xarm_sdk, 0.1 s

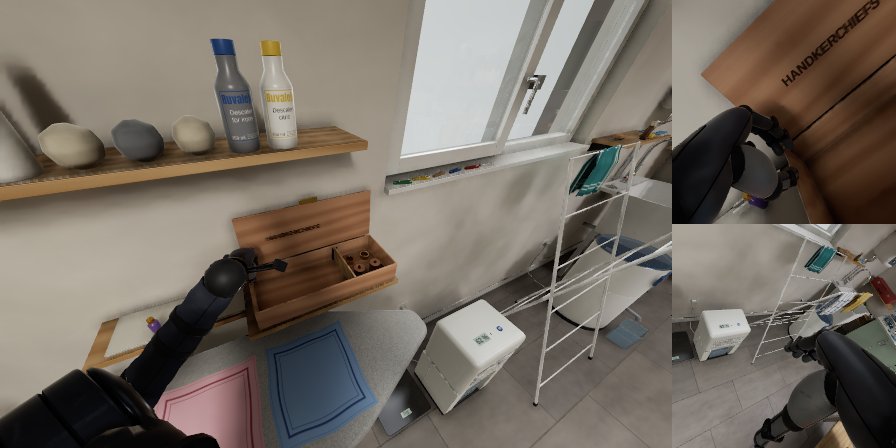R 334 -511 1442, 0 0 -100, 100 0 0, 96, tips 15 -12 123, 21 106 124, 4 106 125, -13 107 122, -28 104 102. L 434 450 1098, 23 19 -96, -72 -63 -30, 21, tips 15 -31 123, 24 -66 125, 6 -67 125, -10 -40 65, -21 -39 59. Base. Head 26 34. Camera 129 39 1580, 74 36 -56, 44 -90 0
right.set_servo_cartesian([333.7, -511.1, 1441.9, -180.0, 0.0, 90.0])
right.set_gripper_position(850)
right.move_thumb(14.9, -12.0, 123.1)
right.move_index(21.1, 105.6, 124.2)
right.move_middle(3.9, 106.3, 125.3)
right.move_ring(-12.5, 106.7, 121.6)
right.move_little(-28.2, 104.4, 102.2)
left.set_servo_cartesian([434.1, 449.7, 1097.8, -162.8, -0.4, -48.6])
left.set_gripper_position(183)
left.move_thumb(15.2, -30.9, 123.4)
left.move_index(23.6, -66.4, 124.8)
left.move_middle(6.1, -66.6, 124.6)
left.move_ring(-9.9, -40.0, 65.5)
left.move_little(-20.9, -38.9, 58.9)
base.move(0.0, 0.0, 0.0)
head.move(25.8, 34.3)

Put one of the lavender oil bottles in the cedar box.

right.set_servo_cartesian([334.4, -511.1, 1441.7, -180.0, 0.0, 90.0])
left.set_servo_cartesian([415.6, 482.2, 1097.6, -164.3, 0.1, -43.6])
left.set_gripper_position(214)
left.move_thumb(15.2, -26.9, 124.4)
left.move_index(23.6, -66.4, 125.8)
left.move_middle(6.1, -67.1, 125.5)
left.move_ring(-9.9, -40.0, 65.8)
left.move_little(-21.1, -38.9, 59.5)
base.move(0.0, 0.1, 0.0)
head.move(25.7, 34.4)
